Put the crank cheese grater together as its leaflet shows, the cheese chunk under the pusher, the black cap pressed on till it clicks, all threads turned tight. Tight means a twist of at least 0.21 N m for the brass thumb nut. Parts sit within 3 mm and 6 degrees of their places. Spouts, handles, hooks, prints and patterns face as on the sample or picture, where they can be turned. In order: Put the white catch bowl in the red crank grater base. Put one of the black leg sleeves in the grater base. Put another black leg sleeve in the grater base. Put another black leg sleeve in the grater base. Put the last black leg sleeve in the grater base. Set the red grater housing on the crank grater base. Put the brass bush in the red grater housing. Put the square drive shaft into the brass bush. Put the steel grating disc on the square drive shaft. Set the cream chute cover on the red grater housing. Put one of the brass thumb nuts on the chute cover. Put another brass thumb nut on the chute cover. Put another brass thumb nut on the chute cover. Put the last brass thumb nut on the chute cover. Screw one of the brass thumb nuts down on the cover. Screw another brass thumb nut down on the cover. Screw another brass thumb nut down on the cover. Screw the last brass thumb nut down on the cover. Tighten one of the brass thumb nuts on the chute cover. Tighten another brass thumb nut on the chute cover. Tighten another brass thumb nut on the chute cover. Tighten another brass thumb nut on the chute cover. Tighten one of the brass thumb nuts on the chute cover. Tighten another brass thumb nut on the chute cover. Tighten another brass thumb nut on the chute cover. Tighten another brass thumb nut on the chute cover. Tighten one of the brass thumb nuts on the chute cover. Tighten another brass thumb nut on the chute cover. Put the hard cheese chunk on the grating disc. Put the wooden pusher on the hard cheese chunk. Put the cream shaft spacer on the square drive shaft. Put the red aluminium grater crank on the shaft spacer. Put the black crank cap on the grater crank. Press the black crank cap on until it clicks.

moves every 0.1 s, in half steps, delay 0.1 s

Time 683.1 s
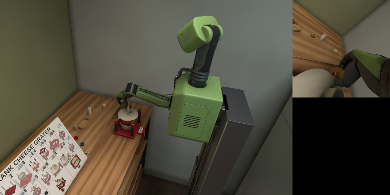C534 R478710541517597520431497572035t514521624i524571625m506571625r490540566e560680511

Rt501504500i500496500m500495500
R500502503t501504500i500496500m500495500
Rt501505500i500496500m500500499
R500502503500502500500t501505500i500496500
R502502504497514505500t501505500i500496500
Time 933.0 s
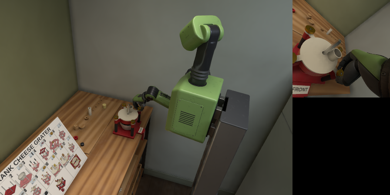C534 R505710534513597522421497562020t516528624i524561625m506564625r490540563e588686498

Rt500520494i498489496m500488495r500500497
Rt501524492i497488495m500487494r500500497
R500500500500502500500t501527491i497486495m500485494r500501497
R502500501496512505500t501530489i497485494m499484493
R502498501490522509500r500501497
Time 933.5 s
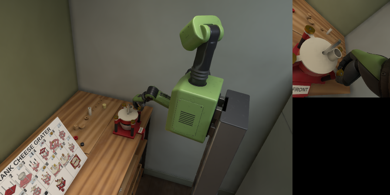C534 R505710534513597520424497565020t516528624i524561625m506564626r490541558e587686498

R501498503488528512500t501526490i498486495m499485493r500501498
R503498503488530512500t503529489i498485494m500483492
R505498504490530513500i498487495r500501499
R505498504489530515500
R506498502491530516500t506529489
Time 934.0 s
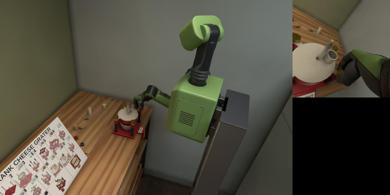C534 R505710534505600508444497583019t512528624i525559625m508565625r490543556e587685499

R506498502491528516500
R506498502490528518500
R506500502492528518500t509530489i497490496m497482492
R507500503491528520500
R508500501492528523500t512530488m497481491
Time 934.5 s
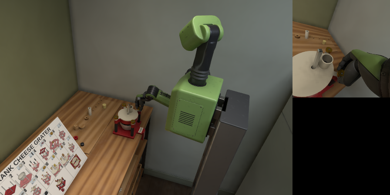C534 R505709534489599500466496594018t510529624i524558624m507566626r490543556e589684500

R510500502492526523500
R510500502492522523500
R510500502495514515500
Rt514529489m499479491
hold
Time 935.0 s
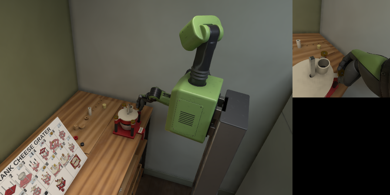C534 R505709534474597498480496598018t510529623i524558624m506567626r490543556e595682501

hold
Rt507515496i499495498m500489496
Rt499500500i500499500m500499500
Rt499499500i500501500m500501500
Rt500498500i500502500m499502500
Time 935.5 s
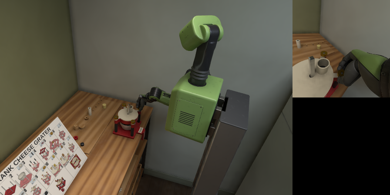C534 R505709534474597498480496598022t510527624i525560625m506568626r490543556e595682501

Rt500497499i499503499m500503499
Rt501493500i500510500m500507500r500499502
Rt503492501i500514500m500507500r500499505
Rt504494501i499514500m500504500r500498507
Rt503498500i499505500r500498506
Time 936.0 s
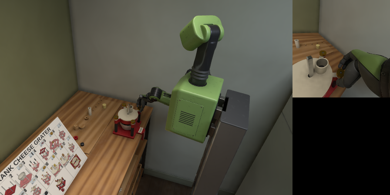C534 R506709534474597498481497598042t513519624i524575625m506576626r490541561e595682501

Rt502500500r500499505
Ri500497500
hold
Rr500500501
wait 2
R498482499500504500500
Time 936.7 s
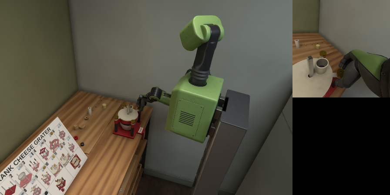C534 R506709534474597498481497598041t514519624i524575625m506575626r490540566e595682501

R496464498502506501500
R484448497504500500500
R467436496505492498500
R449426493508482497500
R435418489512474497500
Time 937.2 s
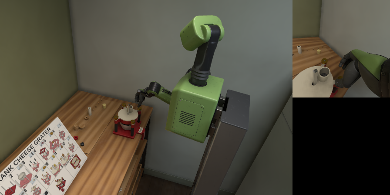C534 R499695533475597502477493597041t514519624i524575625m506575626r490540566e583684503

R434414487514468497500
R438412482514468497500
R446416479515468496500
R453424478517468496500
R465446474516468494500
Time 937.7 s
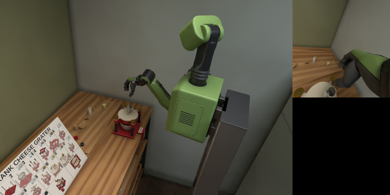C534 R484673529477597508450481584041t514519624i524575625m506575626r490540566e557685503

R477470468515468491500
R487494464514468488500
R496514463513468486500
R504532460511468485500
R509546458511468485500
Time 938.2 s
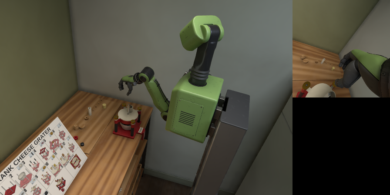C534 R481671521483598514427479565041t514519624i524575625m506575626r490540566e551687497

R516556457510470482500
R524560456508470482500
R527562453510470482500
R530562452509468484500
R532560451509468484500
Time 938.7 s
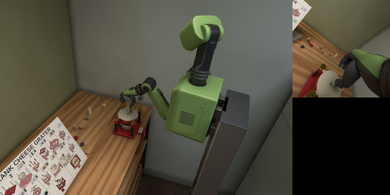C534 R488688509495598520408488537041t514519624i524575625m506575626r490540566e563694478

R535558450509470484500
R534552456508472486500
R529546463507478490500
R518542477503486493500
R507536490
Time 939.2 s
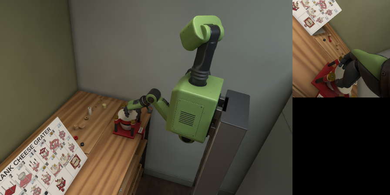C534 R496701499500597526401496515041t514519624i524575625m506575626r490540566e576695463

R501522498
hold
hold
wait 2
R499514502t501503500m500498499
R499528502t501509499i499496500m500495499r500500498
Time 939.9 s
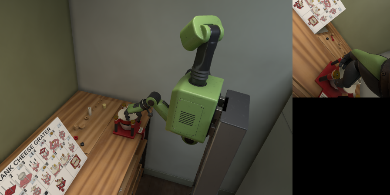C534 R496704499501597526401497514041t514519624i524575625m506575626r490540566e578695462

R499530502t501503499i500499500m500498499r500501500
R500524500t501509498i500495499m500495499r500500498
R500514500t500496501i500501501m500501501r500500501
Ri500501501
Rt499494501
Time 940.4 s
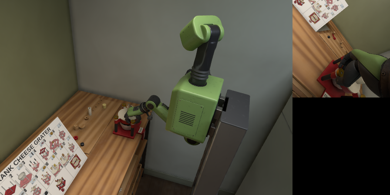C534 R496710499501597526401497514030t516525623i524571625m506571625r490540565e581695461

Rt500498500
Rt500505500i500494500m500495500
Rm500494500
Rt500505500i500493500m500494500
R500498500t500505500i500493500m500494500
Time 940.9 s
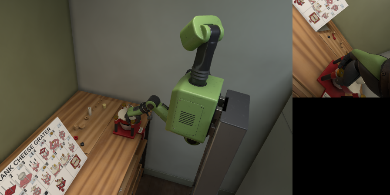C534 R496710499501597526401497514027t515525625i524567626m506567626r490540566e581695461

Rt499500500i500493500m500494500
Rt500501499i500498499m500498499
R500500500499502502500t501513496i499493497m500495497r500500499
R502500501492512503500t502526492i498489496m500490495r500500497
R501498503485522504500t503532488i498485495m500486494
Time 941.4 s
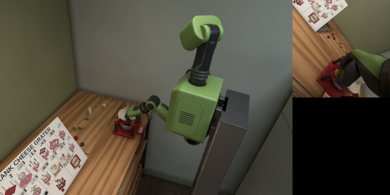C534 R496710499500597524402496518022t514527624i524563625m506564625r490540565e581695462

R499496502481526505500t504530489r500500497
R499496502481528505500t506530489i497484495m499485494r500500497
R498496504482528505500
R500498504483528508500t509531488r500500497
R502498505483528508500
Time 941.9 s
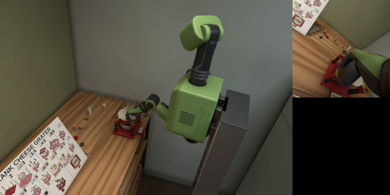C534 R496710499500600508408496540021t511527624i524561625m506564625r490540561e580695464

R502498505483528508500r500501497
R504498506483528510500
R504500506484528513500
R506500507484528513500i498488495m499484493r500501499
R506500507484528513500
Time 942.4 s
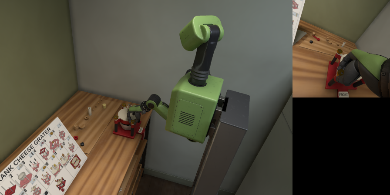C534 R496710499490599494422496562019t514528624i523559625m507565625r490541557e583694467

R506502507484528513500
R506502507484526513500i498490496r500501499
R506502507490518509500
hold
Rt510531488
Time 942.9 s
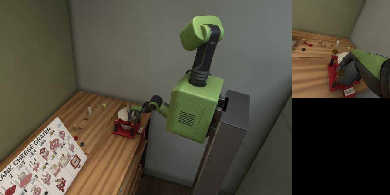C534 R495709499478596486435496576019t512528624i524559625m507566625r490543556e588693468

hold
Rt509523493i498493497m498487495
Rt503508498i499497499m499495499
Rt500499500i500501500m500501500
Rt500498500i500502500m500502500
Rt500498500i500503500m500504500
Rt500497499i500504499m500505500
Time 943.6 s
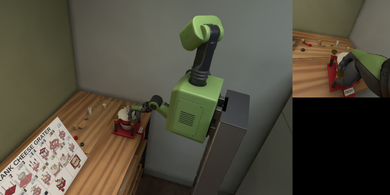C534 R496709500478596486436496577024t512525624i524562625m507567625r490543556e588693468

Rt502492500i500513500m500512501r500498504
Rt502494500i500515500m499512500r500499505
R501502498500500500500t502496500i499510500m499511500r500499506
Rt502500500i499502500m498508500r500499506
R500502500m499505501
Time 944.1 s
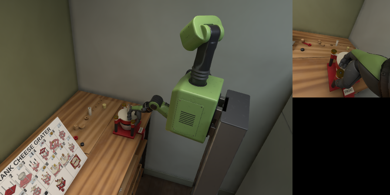C534 R496710500478596486436497577045t514518624i524577625m507579624r490541562e588693468

Rr500499503
Ri500499500m499502501
Rm500501501r500500501
Rm500500501
R498502499501498498500t500502500i500498500m500498501
R497502497506490492500m500496500
R497502497510480487500m500495500
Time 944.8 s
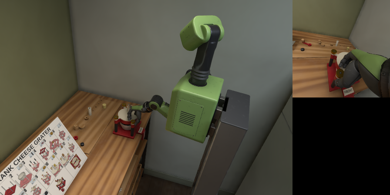C534 R496709500479597487435496576043t515520624i523574625m506580625r490540566e588693468

R495502496515474485500
R495502496515472485500m500496500
R498502495514474487500t500501500m501500500
R498500495516474489500t501508499i500496500m500498500r500500499
R497500497517472490500t501515497i500492499m500494499r500500497
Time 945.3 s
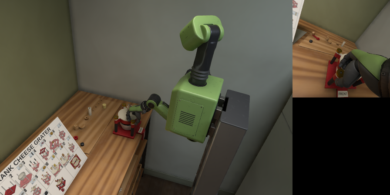C534 R496710499493600497419497558038t515521624i523573625m506575625r490540566e583694467

R497500497517472490500t501517496i499491498m500492498
R498500495517472492500t499493501i500503500m500500501r500500501
R497500497517472492500t498490501i501507501
R497500497518472493500t498489502
R499502497518472495500t499496501m500501500r500500501
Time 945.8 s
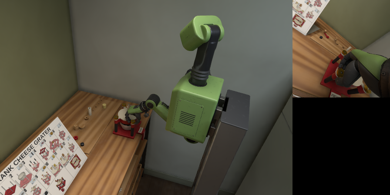C534 R496710499501599514405497532037t515520624i524572625m506573626r490540565e580695464

R501500494519474495500t500501500
R502500494519474497500
R502500496512484498500
hold
hold
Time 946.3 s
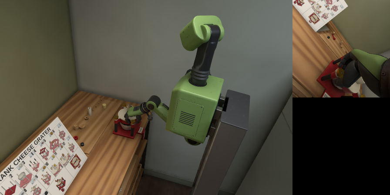C534 R496710499500597526401496514037t515521624i524573625m506573625r490540566e582695461

R499502502t500504500i500497500m500496500
R499502502499500497500t500505500i500496500m500495500
Ri500496500m500495500
R498500499500500500500t500504500i500496500m500495500
Rt500504500i500496500m500495500
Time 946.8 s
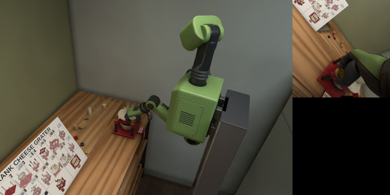C534 R496710499501597526401497514027t515525624i524568625m506567625r490540566e581695461

R500500500499502502500t500499500i500496500m500495500
R499498502493512501500i500496500m500500499
R499498502484522502500i500496500m500501499
R498500504481526505500t501506499i499498500m500496499
R500500504482528505500t502517496i498494498m500490497r500500498
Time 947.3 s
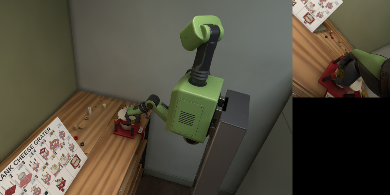C534 R496710499502598518403497525026t515524624i524564625m506566625r490540566e580695463

R503498503482528507500t502519495i498493497m500490497r500500497
R501498503482528507500t502521494i499492497m500490496
R501498503483528508500t502521494i499491497m499489496r500500497
R502500505483528508500t503522493m499488495r500500497
R503500503484528511500t504525491i499491497m499486494
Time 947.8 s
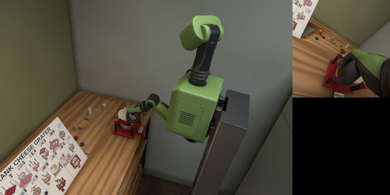C534 R496710499496600500415497552020t513527624i524561624m506564625r490540561e581695466

R503500503484528511500t505528490i498490497m499485494r500500497
R505500504484528513500t506529489i498490496m499484493
R505502504484528513500r500501497
R505502504484528513500t508529489
R507502505486526513500
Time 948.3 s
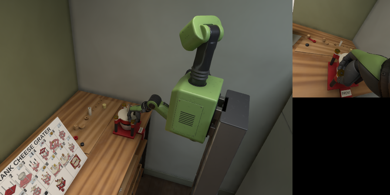C534 R496710499483598488430497572019t510528624i524560624m507565625r490541557e586694468

R505504504490516509500t510529489i498491497r500501499
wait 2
R503504503t509522493i499493497m498487495r500501499
Rt503508498i500498499m499495499r499500500
Rt500499500i500501500m500501500r500499500
Rt500498500i500502500m500502500r500499501
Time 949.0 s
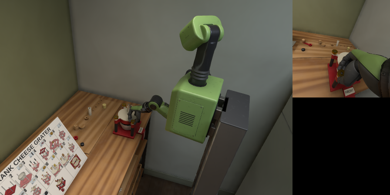C534 R496709499478597486435497576021t510527624i524561624m507566625r490542556e588693468

Rt501497500i500503500m500503500
Rt501497500i500504500m500504500
Rt503492500i500511500m500510500r500499504
R502502501500500500500t503494500i500513500m499512501r500499505
Rt503496501i499508501m499511502r500499506
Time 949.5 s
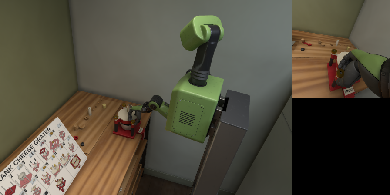C534 R496710500478597486436497577039t512519624i524573625m507574624r490541560e588693468

Rt502499501m498509502r500500505
Rr500500504
Ri500499500
hold
Rt501500500m500503502
Rm500502502
R498502499
R496494498m500501501
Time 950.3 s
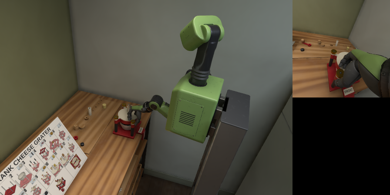C534 R496709500478596486436496577043t515518625i524575625m506579626r490540566e588693469

R495484496
R490472493500498500500m501498500
R483464493m501496499
R475456502m500496499
R467450512m500497499
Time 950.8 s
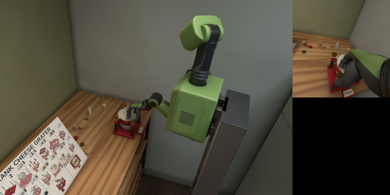C534 R494703499478596485435497576043t515518625i524575625m507577626r490540566e580695469

R464450517500502500500
R469452517
R477460514500502500500
R485470509500502500500
R493484506
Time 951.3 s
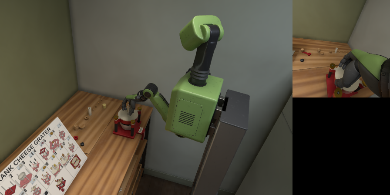C534 R486691503478596486436497577042t515518625i524575625m506575625r490540566e565695476

hold
hold
hold
Ri500502501m500499500
Rt500493501i499509502m499491497
Rt500482501i496520501m499476479
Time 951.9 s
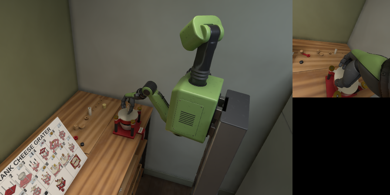C534 R486690503478597486437497577043t515517625i523578627m506572624r490540566e564695476

Rt500475499i493524498m500470459
Rt500477497i494520496m500480459
Ri498511497m501494473
Ri498505498m501500489
Ri498502500m500500495
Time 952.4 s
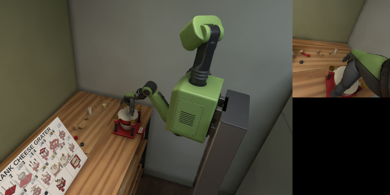C534 R486690503478597486437497577071t515489623i517605624m506544576r490540566e564695476

hold
hold
hold
R487506510500502500500t500512501i500487502
R471514522500504500500t500517502i500482502
R454522535499506502500t500515501i500484501
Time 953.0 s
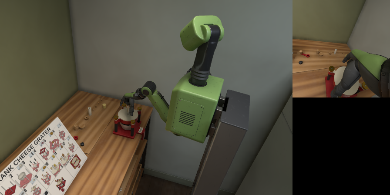C534 R483691505478596486438497578055t515498624i515594625m506543574r490540566e562694478

R445528546499508502500t500512500i500488500
R436532557499510502500t500511500i500488500
R430536566498512504500t500502500i500498500
R430540572498512504500t501509500i501492500m500500499r500500499
R433542575498514504500t500502500i500496500m501500500r500500501
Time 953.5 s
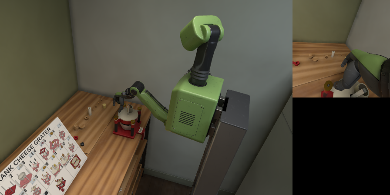C534 R465700521475596486445497583036t515511625i515581626m506543574r490540566e552691485

R435542579498514506500t500503500
R439540580498514506500t500499500m500500501r500500501
R446540584498516506500t501511498i501488498m500500499r500500498
R452540586498516506500t500503500i499500500m499500500r500500499
R458540587498516506500i500503500
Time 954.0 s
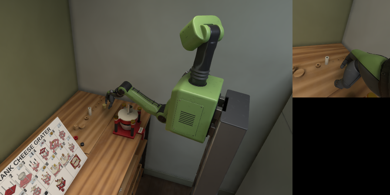C534 R451710539470595487456498590023t516519624i516570625m506543574r490540565e543686493

R463538584497518507500m500500501r500500501
R473536582497518507500i500502500
R480534581497518507500
R487530580497518507500
R492528573497516507500
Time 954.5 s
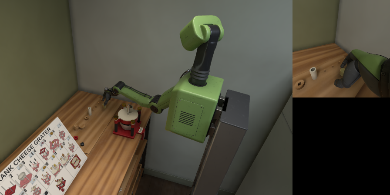C534 R441721563462592489472500596027t515517625i515576625m506543574r490540566e530675505

R498532554498512506500
R502536536498508504500
R504532517
R504524506
R502514501
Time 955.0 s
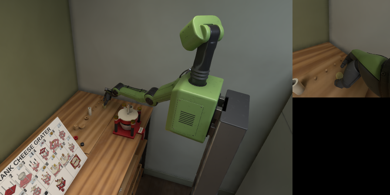C534 R441729571459591490478501598027t515517625i515576625m506543574r490540566e524668509

hold
R500500500
R502500501500500500500
hold
hold
R501500498
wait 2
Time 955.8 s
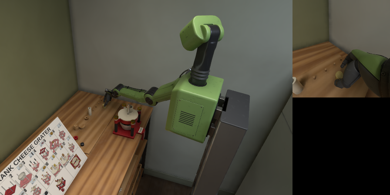C534 R441730571459591490478501597027t515517625i515576625m506543574r490540566e524668509

R497504501500498500500
R497510503
R497516503500498500500
R499520502
R500516500
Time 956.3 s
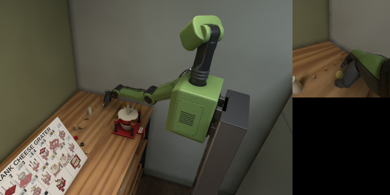C534 R441733571459591490477500597027t515517625i515576625m506543574r490540566e521664510

R500510500500498500500
R500506500
R500504500
hold
hold
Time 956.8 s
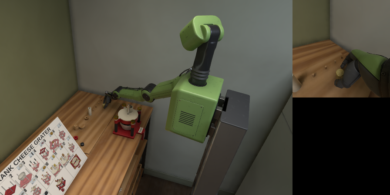C534 R440735571459591490476500597027t515517625i515576625m506543574r490540566e519662510

Rt500505500i500496500
Rt500506500i500495500
Rt500506500
Rt500505500i500496500
Rt500505500i500496500
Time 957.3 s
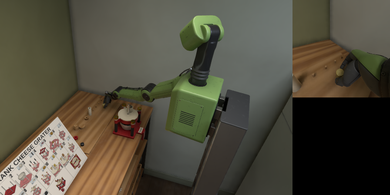C534 R440735571459591490476500597018t515524625i515571625m506543574r490540566e519662510

Rt500505500i500496500
Rt500505500i500496500
Rt500505500i500496500
Rt500502499i500498499
Rt500506498i501494498m500500497r500500498
Rt500507497i501493498r500500497
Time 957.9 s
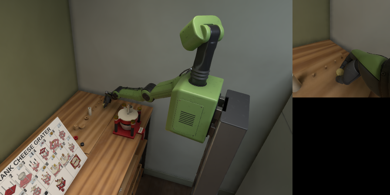C534 R440735571459591490476500597013t515528625i515568625m506543574r490540566e519662510

Rt500507498m500500497
Rm500500497r500500497
Rm500500497r500500497
Rm500500497
R500498500m500500497r500500497
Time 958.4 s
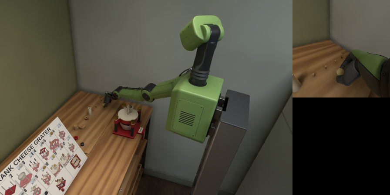C534 R440735571459591490476500597012t515529624i516567625m507543570r490541562e519662510

R500496500
R500492500t501506499m500500497r500501498
R501488498500502500500
R501476498
R501462498m500501499r500501499
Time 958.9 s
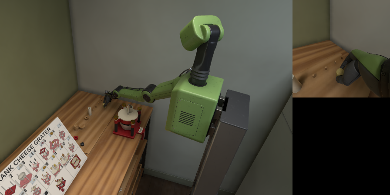C534 R440734571459591490476500597012t515529624i515567625m507544565r490541558e521664510

R498450488
R494446473500498500500
R493448451500494500500
R495452435501490498500
R502456425501488498500
